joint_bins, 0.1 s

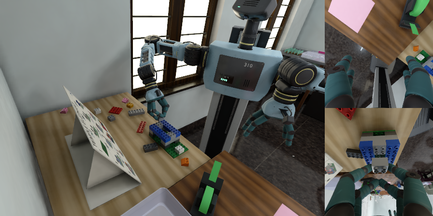R joints 87 107 -101 134 -72 51 44, 352 -271 124, 26 54 -80, -89 46 2, 25, tips 18 -18 131, 19 23 132, -19 5 127, -19 -5 127. L joints 101 44 -83 108 -78 102 -14, 431 150 252, -1 0 -100, 19 -98 0, 112, tips 19 66 131, 19 -66 131, -19 -66 131, -19 66 131. Torso joints 615. Base. Camera 1022 13 624, -78 -33 -53, -43 90 8

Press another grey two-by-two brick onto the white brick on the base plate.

125 108 131 128 113 122 153 23 128 128 128 128 128 128 128 128 128 128 128 128 128 128 128 128 128 128 128 255 128 128 128 128 128 128 128 128 128 128 128 128 128 128 128 128
